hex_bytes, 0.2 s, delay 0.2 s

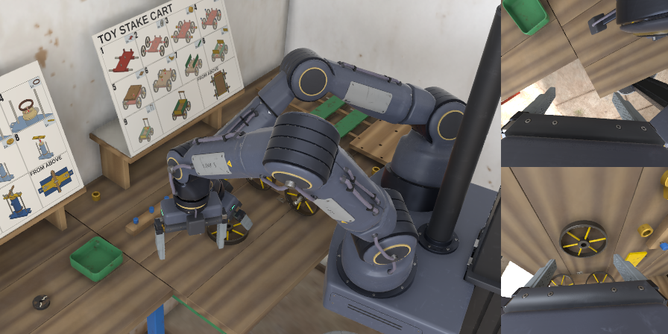R 12 1107 1163, 34 85 41, -77 0 64, 110. L -62 986 933, 0 100 0, 95 0 30, 110. Base. Camera 1967, 4 64 77, 100 -6 0

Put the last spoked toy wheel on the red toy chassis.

804802808800800800000800800800800800800000800800800
